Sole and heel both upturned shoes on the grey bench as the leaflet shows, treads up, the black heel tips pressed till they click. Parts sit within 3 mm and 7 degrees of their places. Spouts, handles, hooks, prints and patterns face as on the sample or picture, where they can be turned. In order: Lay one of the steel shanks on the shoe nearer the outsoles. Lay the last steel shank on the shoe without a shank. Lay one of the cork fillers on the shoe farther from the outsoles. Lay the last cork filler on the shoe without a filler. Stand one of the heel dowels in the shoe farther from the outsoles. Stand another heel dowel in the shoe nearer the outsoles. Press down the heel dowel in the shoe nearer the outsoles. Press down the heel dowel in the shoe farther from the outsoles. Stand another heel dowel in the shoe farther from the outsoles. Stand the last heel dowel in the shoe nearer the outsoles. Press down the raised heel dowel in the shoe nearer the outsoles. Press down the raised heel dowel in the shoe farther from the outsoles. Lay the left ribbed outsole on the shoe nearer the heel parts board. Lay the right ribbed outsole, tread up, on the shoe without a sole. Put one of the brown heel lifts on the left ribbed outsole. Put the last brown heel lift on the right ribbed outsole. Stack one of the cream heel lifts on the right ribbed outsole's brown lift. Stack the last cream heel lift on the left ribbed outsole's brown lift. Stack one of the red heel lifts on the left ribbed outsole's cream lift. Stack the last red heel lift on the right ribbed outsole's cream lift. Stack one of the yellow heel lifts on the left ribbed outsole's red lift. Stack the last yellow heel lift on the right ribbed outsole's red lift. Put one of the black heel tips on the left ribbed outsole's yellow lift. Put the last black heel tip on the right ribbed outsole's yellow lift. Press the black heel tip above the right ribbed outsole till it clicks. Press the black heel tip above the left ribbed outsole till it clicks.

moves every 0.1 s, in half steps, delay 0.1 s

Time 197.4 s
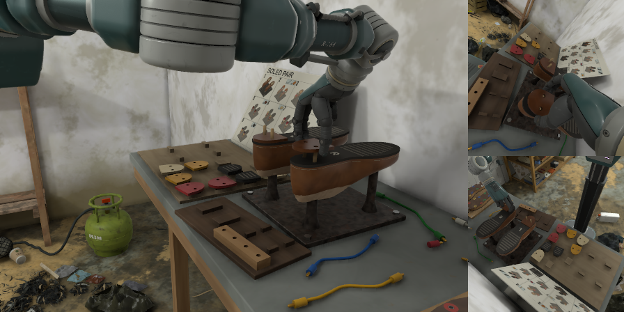C519 R536557426499600499467500594059t515509625i524582626m507584626r490542558l478541553e487501352

R497504507
hold
hold
R496498503
Rt499507500i501498500m499498500
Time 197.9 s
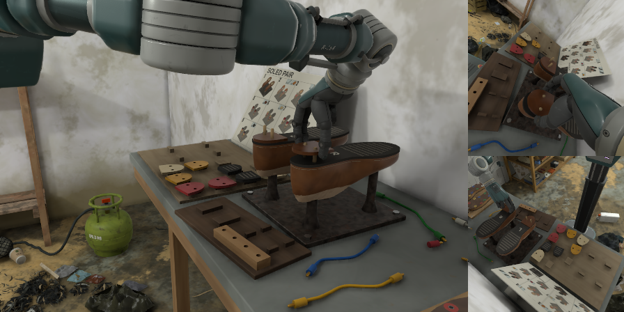C519 R536558427499600499467500594059t515509625i524582626m507584626r490542558l478541553e487501352

hold
hold
R496504501
R496510499
R498516498
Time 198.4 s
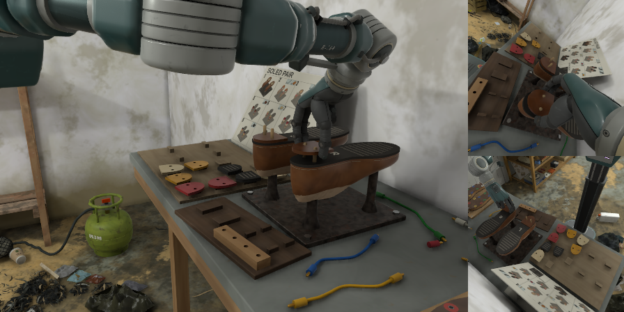C519 R536559427499600499467500594059t514509625i525582626m506584626r490542558l478541553e487502352

R498514500
R496508501
R496502501
hold
hold
